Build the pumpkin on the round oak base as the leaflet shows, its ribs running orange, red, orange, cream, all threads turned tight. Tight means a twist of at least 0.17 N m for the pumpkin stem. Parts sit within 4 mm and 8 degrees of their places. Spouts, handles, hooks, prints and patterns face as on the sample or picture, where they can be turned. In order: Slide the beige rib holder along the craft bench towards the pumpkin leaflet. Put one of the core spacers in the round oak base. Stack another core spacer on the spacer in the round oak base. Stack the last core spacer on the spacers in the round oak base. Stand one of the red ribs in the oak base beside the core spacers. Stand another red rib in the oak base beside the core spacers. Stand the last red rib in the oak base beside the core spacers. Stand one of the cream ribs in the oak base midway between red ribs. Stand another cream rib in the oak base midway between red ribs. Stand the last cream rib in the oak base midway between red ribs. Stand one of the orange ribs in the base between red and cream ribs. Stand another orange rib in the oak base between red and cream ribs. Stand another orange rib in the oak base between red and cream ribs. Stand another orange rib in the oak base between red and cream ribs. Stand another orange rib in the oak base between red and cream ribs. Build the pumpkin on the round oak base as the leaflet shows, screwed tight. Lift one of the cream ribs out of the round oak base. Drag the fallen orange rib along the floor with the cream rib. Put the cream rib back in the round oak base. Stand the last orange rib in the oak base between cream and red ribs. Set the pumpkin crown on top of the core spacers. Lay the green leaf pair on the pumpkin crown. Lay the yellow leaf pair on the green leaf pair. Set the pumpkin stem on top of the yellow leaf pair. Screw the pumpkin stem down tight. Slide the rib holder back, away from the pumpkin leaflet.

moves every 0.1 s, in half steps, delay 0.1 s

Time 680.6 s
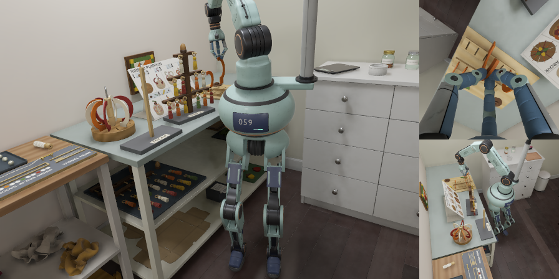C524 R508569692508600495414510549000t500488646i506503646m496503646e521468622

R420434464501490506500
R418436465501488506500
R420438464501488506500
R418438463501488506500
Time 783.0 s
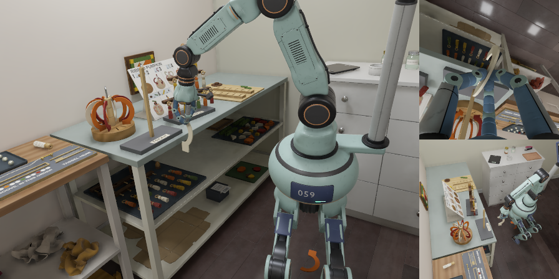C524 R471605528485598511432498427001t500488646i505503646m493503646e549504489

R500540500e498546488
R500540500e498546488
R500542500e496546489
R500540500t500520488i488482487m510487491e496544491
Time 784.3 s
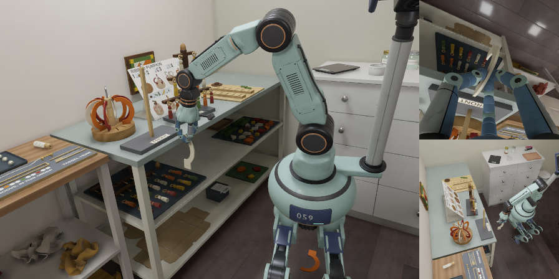C524 R471623528485598511432498427001t500488646i505503646m493503646e548524484

R507510513500502498500
R515522528499504496500
R525534544498508492500
R533544555498510490500
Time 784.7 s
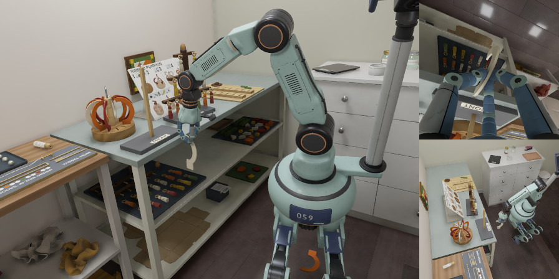C524 R474627534489599510430500429001t500488646i505503646m493503646e546525487

R540550562500510488500
R544552559500510488500
R548554558498512488500i488483488m509486492
R549552556498512488500
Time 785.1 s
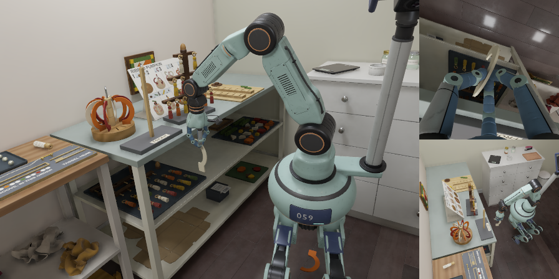C524 R483639547498600509424505435001t500488646i505503646m493503646e540528496

R553552555498510488500
R555550553496510489500
R558552550496510489500
R560552548496510489500
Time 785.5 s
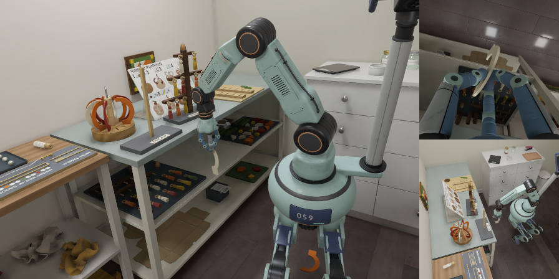C524 R496650558507600506420509441001t500488646i505503646m493503646e535531506

R564552545496510489500
R563552543494510489500
R564552539494510491500
R566552534494508491500
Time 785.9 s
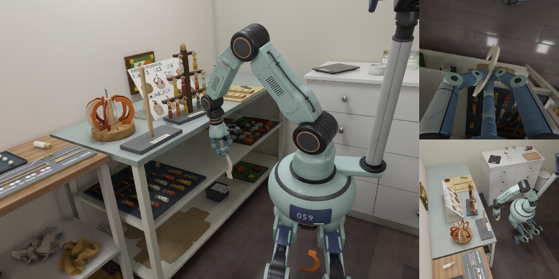C524 R508660567514599501417512446001t500488646i505503646m493503646e533535515

R569552532492508489500
R569554530492510489500
R570554525492510491500
R571552521490508492500
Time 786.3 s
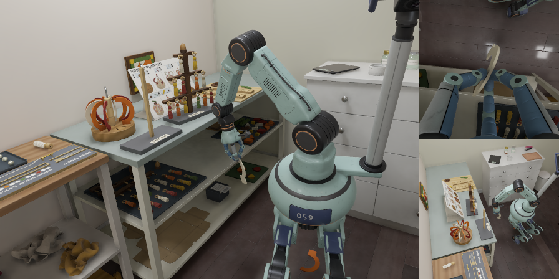C524 R525673574522597492414515451001t500488646i505503646m493503646e532542532

R573554519490508492500
R570556517490508492500
R571558511488506492500
R573558508489506494500
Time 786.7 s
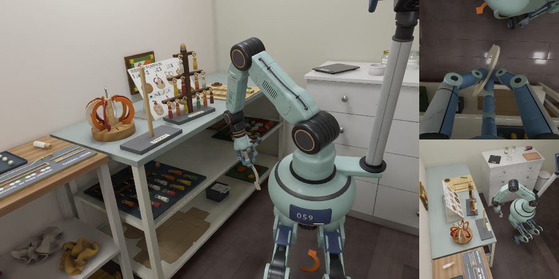C524 R541685577526595483412516455001t500488646i505503646m493503646e534551546

R570558505489506496500
R570560503487506496500
R569560499487506494500
R570562495487506496500
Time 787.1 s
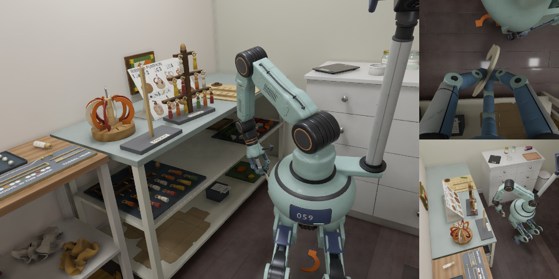C524 R556698577528592472411515457001t500488646i505503646m493503646e540561560

R568564491487506498500
R563564488487504498500
R562566484487504498500
R560566482488504500500
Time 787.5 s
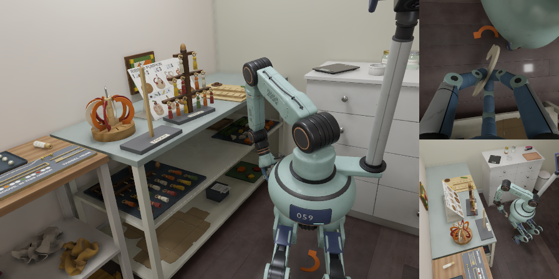C524 R569710575528589463409512459001t500488646i505503646m493503646e547571570

R559568480488504500500
R555570479488502502500
R550570476488502502500
R550572472489502504500
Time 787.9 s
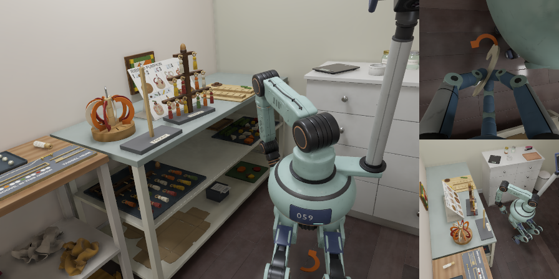C524 R582727570525584452408506461001t500488646i505503646m493503646e559590582

R547574471489500504500
R543574469489500504500
R541576468491500506500
R538578466491500506500
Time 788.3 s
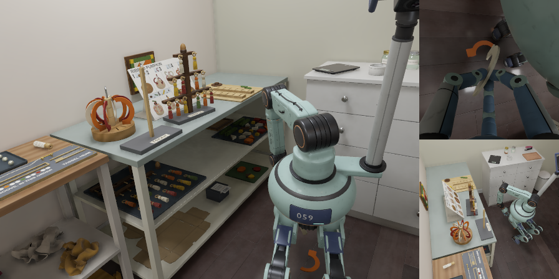C524 R592744563522581445408498461001t500488646i505503646m493503646e571608586

R534576467493500505500
R530572468493498505500
R525562471495498505500
R518550476497498505500
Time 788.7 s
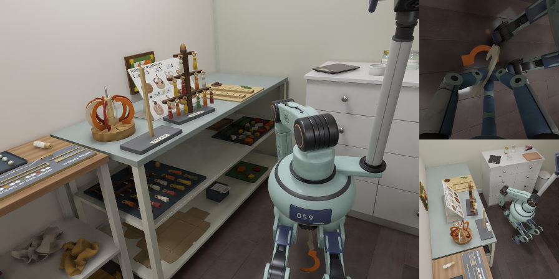C524 R599759556519578440408492461001t500488646i505503646m493503646e580624586

R513540481499498504500
R510530486498498502500
R505516493
R502504498
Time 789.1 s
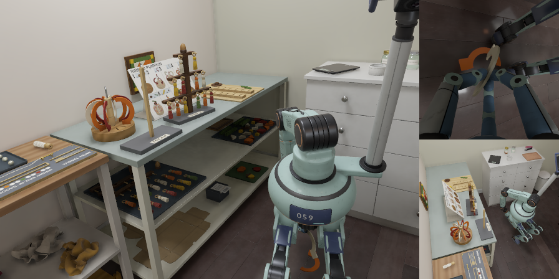C524 R601766553518577439409490460001t500488646i505503646m493503646e583631585

hold
hold
R499502504504500501500
R498506511506500501500t500521487i489483489m510486491
R496506513509500502500
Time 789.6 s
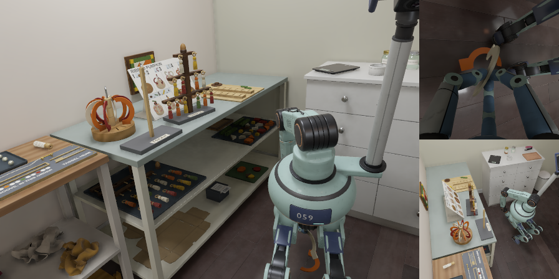C524 R601766553518578440409490460001t500488646i505503646m493503646e583631585

R496506513509500502500
R496506513511500502500
R496508513511500502500
R498508513509500502500
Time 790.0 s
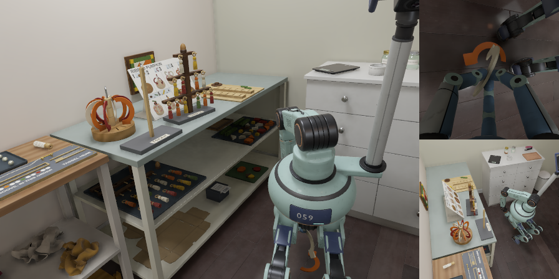C524 R600767556516582446409491460001t500488646i505503646m493503646e583630585

R498506511507500503500
R499502506504500501500
hold
R500500500
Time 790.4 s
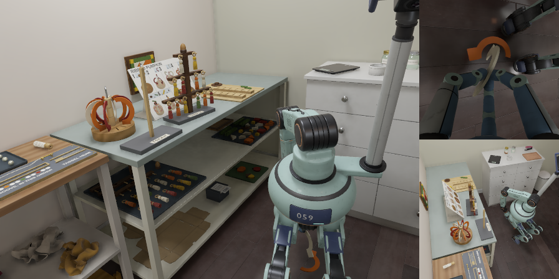C524 R600769558515585450409492459001t500488646i505503646m493503646e583629585

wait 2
R500502500
R500504500
R500504500
hold
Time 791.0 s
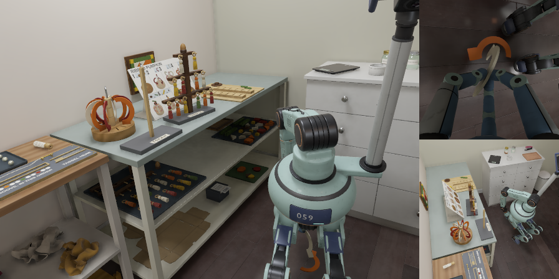C524 R600769558515585450409492459001t500488646i505503646m493503646e583630585

R500502500
R500504500
R500504500
R500504500
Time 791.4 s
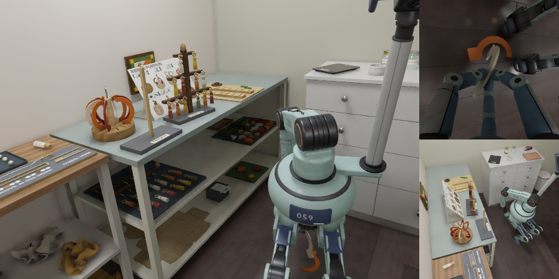C524 R600770558515585450409492459001t500488646i505503646m493503646e583630585

R500504500
R500504500
hold
R500502500
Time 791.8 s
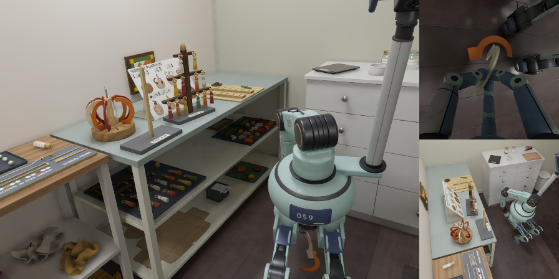C524 R600771558515585450409492459001t500488646i505503646m493503646e583631585

R500504500
R500504500
R500504500
hold
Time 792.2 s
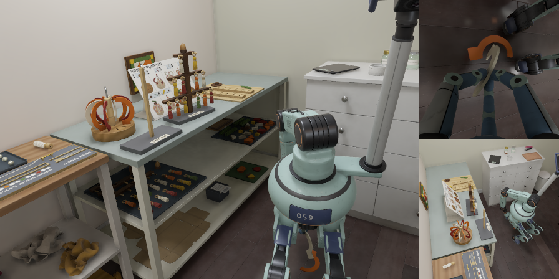C524 R600771558515585450409492459001t500488646i505503646m493503646e583632585

R500502500
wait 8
R500498498
R500496498502500500500
R505496503502498498500
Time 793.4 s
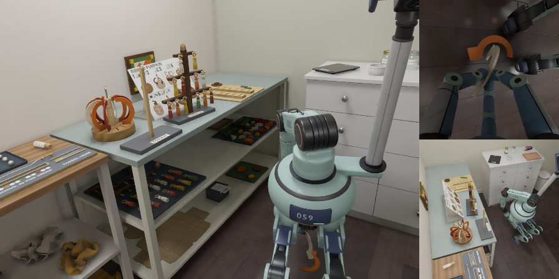C524 R600771558515586450409493459001t500489646i505503646m493503646e583632585

R510498508502494498500
R514500511501494496500
R515500513501494496500
R515502513501494496500
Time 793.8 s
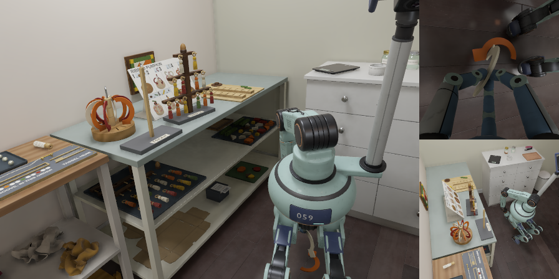C524 R602771561520585452411495455001t500488646i505503646m493503646e583632585

R515502513501494494500
R515500513501492494500
R512500512501492496500
R512502512501494496500
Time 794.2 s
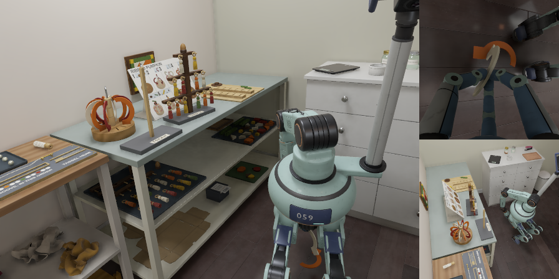C524 R606771564525585454413499451001t500489646i505503646m493503646e583632585

R515502513501494494500
R515500513503494493500
R514500511503494493500
R514502511501494494500
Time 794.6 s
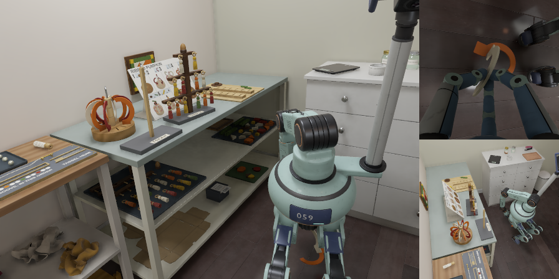C524 R609771566530585456415503448001t500489646i505503646m493503646e583633585

R515502513501494494500
R515502513501494496500
R514502511501494496500
R514502511501494494500
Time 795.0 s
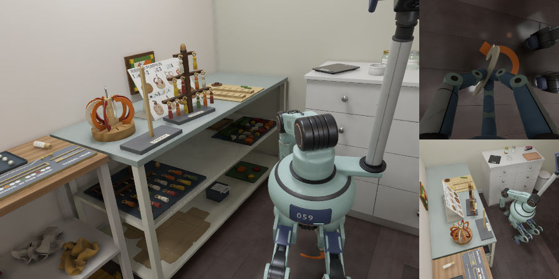C524 R612772569536583458418507444001t500489646i505503646m493503646e583634584

R513502514501494494500
R512502512499494496500
R510502508499494496500
R505502507
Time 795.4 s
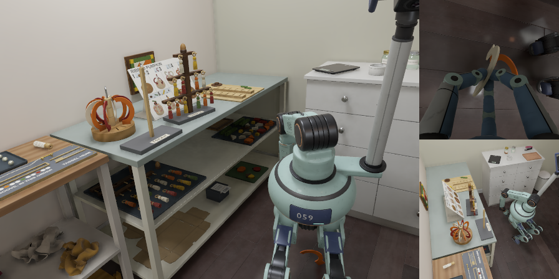C524 R615772571540582459420509441001t500489646i505503646m493503646e583635584

R503500504
hold
hold
R498490513502500500500
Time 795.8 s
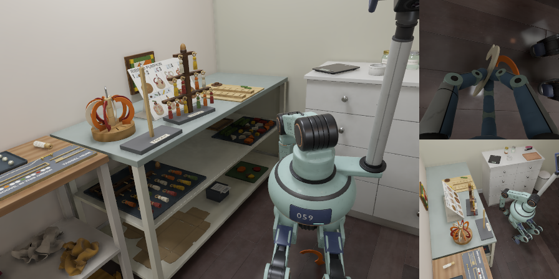C524 R616772572541582460421510440001t500489646i505503646m493503646e583636584

R497478529504500499500
R494458544506500499500
R487442549506500499500
R478430547506500501500
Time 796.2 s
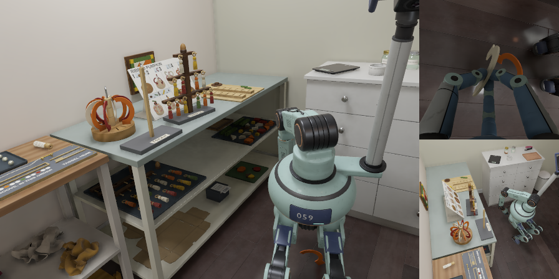C524 R615766579541583463421512440001t500489646i505503646m493503646e582631585

R471426538504500501500
R463422528503500504500
R457420518503500506500
R453422509503500506500
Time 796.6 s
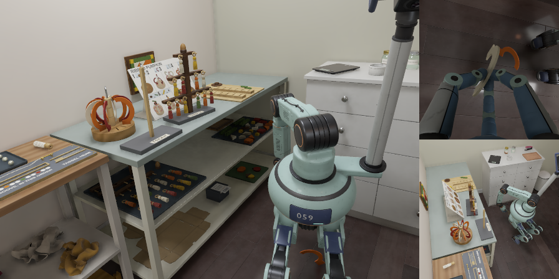C524 R607749586540585466421513440001t500489646i505503646m493503646e577615587

R452424503501500506500
R449426500501500506500
R446424496503500506500
R444426492503498506500
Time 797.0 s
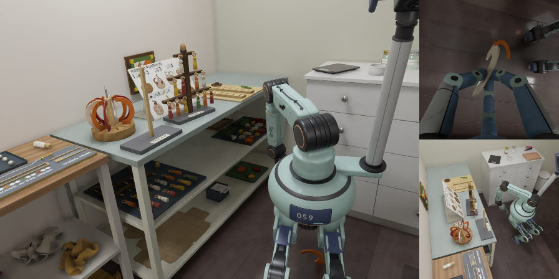C524 R596733587537588468421512440001t500489646i505503646m493503646e569597585

R443428491503498506500
R440430487503498507500
R440432487503496507500
R440432485505496507500
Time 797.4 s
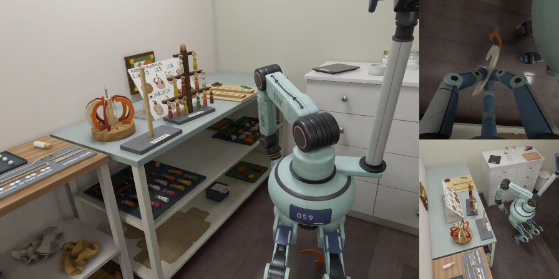C524 R582715584533591473422510438001t500489646i505503646m493503646e556576576

R440434483505496507500
R438436483505494507500
R436436484506494509500
R435438482508494509500
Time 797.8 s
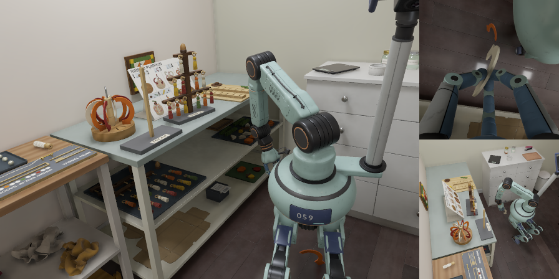C524 R570703581530593479424510436001t500489646i505503646m493503646e549565568

R433438480508492509500
R433442478508492509500
R433444478508492511500
R433442478508492511500
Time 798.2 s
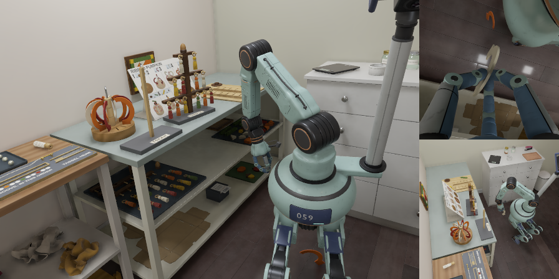C524 R555690577525596487427509432001t500489646i505503646m493503646e542552553

R432444476508490511500
R430446477509490513500
R430446475509488513500
R432448472509488513500
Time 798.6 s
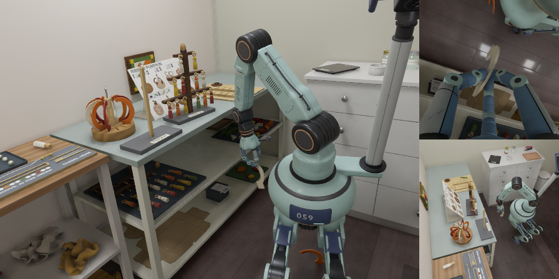C524 R540678572517598495432508427001t500489646i505503646m493503646e538541537

R431448470509488515500
R429448471509488515500
R431448468507488515500
R432450466507488515500
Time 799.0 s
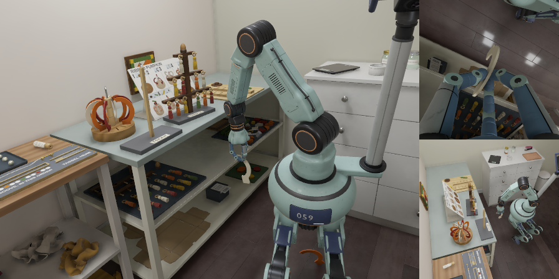C524 R523665565506600504439507421001t500489646i505503646m493503646e539531517

R434450464507486515500
R436450461505486515500
R436450461505486515500
R442454462503488514500
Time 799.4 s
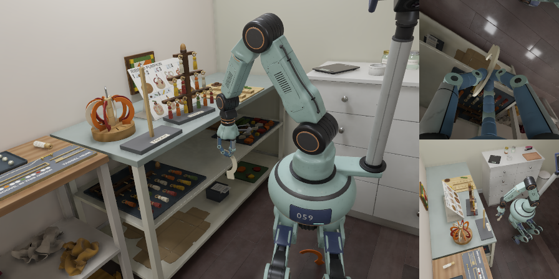C524 R508654556494599510447505415001t500489646i505503646m493503646e543526503

R450460465503488514500
R462468473502490512500
R474478481502494508500
R486490492
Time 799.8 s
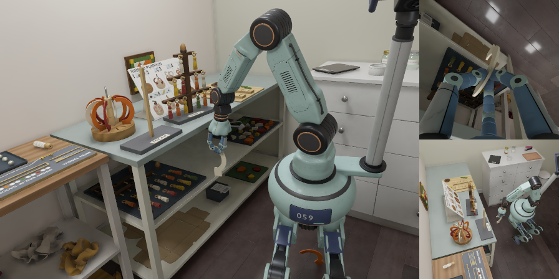C524 R500647551486598511452503412001t500489646i505503646m493503646e546524497

R496498499
R500500500
hold
hold
R500496502
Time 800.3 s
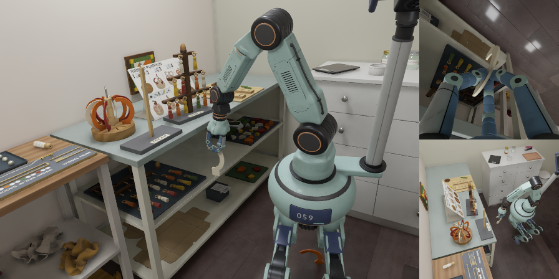C524 R499646550485598511453503412001t500489646i505503646m493503646e547524496

R500488502e502490500
R500478500e502480502
R500470500e505470503
R500462500e505464505
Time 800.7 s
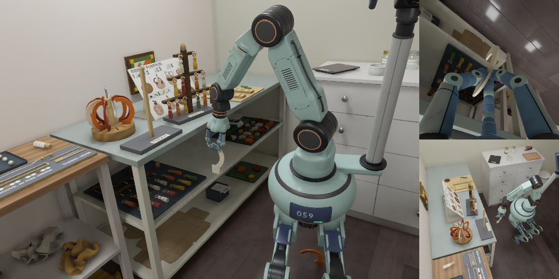C524 R499642550485598511453503412001t500489646i505503646m493503646e548520496

R500454502e509456504
R502448502e513454504
R502450500e511454504
R500456498e506454509
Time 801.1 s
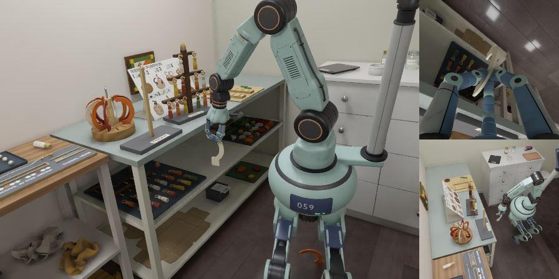C524 R499632550485598511453503412001t500489646i505503646m493503646e550513496

R498460500e502454512
R500460500e502454512
R500458500e504452509
R500456498e504454509
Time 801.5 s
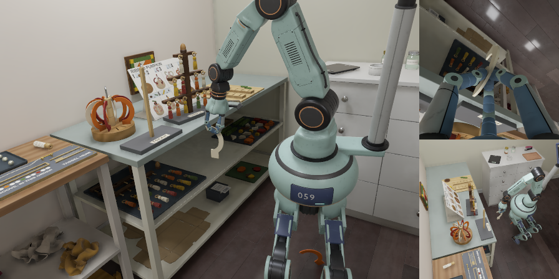C524 R499623550485598511453503412001t500489646i505503646m493503646e551503498

R500460498e502456510
R500460498e503456507
R500460500e503458507
R500462500e502458508
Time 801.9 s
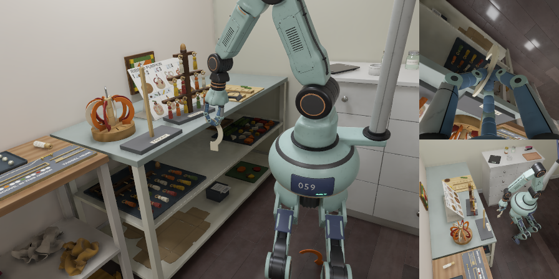C524 R499614550485598511453503412001t500489646i505503646m493503646e552493500

R500460498e503458506
R500460498e503458506
R500458500e503458504
R500458500e503458504
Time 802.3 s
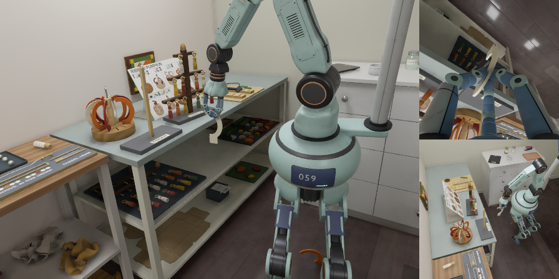C524 R499604550485598511453503412001t500489646i505503646m493503646e552481501

R500458498e504458501
R500458498e504460501
R500460500e504460501
R500460500e502460502
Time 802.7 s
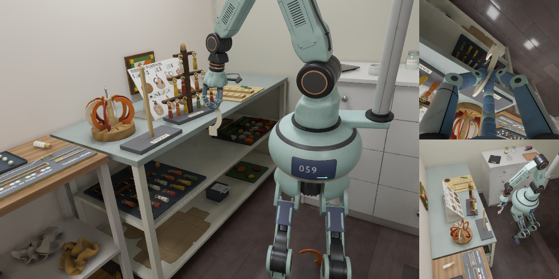C524 R499595550485598511453503412001t500489646i505503646m493503646e553473502

R500460498e502460502
R500460498e502458502
R500458500e501458504
R500458500e501456504
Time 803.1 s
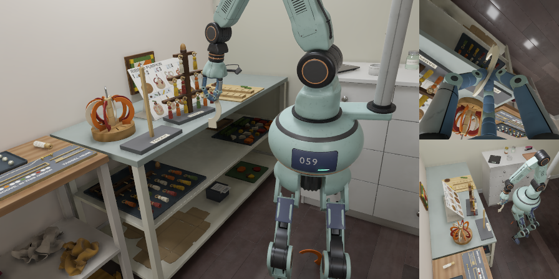C524 R499587549485598511453503412001t500489646i505503646m493503646e554466502

R500462500e499456506
R500466500e494458509
R500474500e492462512
R500484502e494474509
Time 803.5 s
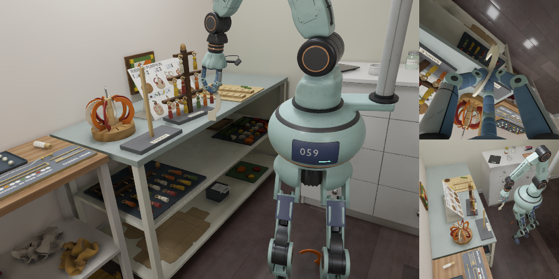C524 R499579550485598511453503412001t500489646i505503646m493503646e553454504

R500492502
hold
R500498502
hold
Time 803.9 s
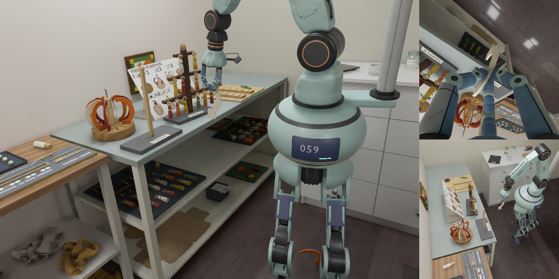C524 R499578550485598511453503412001t500489646i505503646m493503646e552453504

hold
hold
B500498500
B499495500
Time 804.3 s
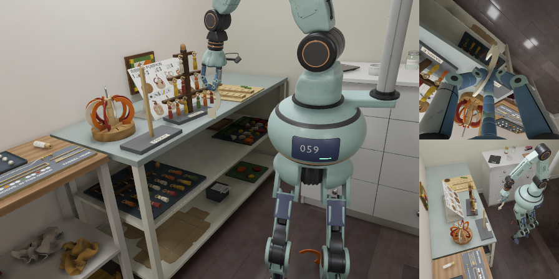C524 R499578550485598511453503412001t500489646i505503646m493503646e552453504

B498491500
B497487500
B496482500
B496478500
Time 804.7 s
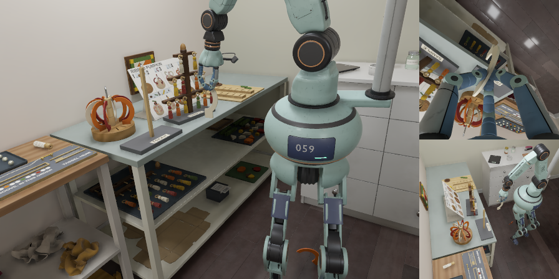C524 R494578553485598511453503412001t500489646i505503646m493503646e547453507

B495475500
B494473501
B494470501
B493467500
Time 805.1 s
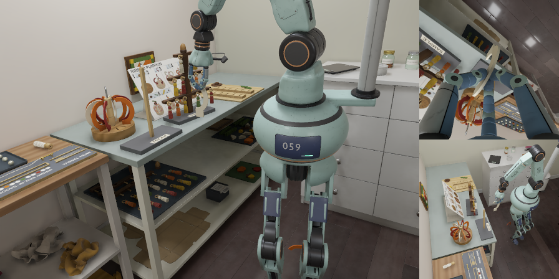C524 R485578557485598511453503412001t500489646i505503646m493503646e540453511

B493465500
B492464500
B492463500
B492462500
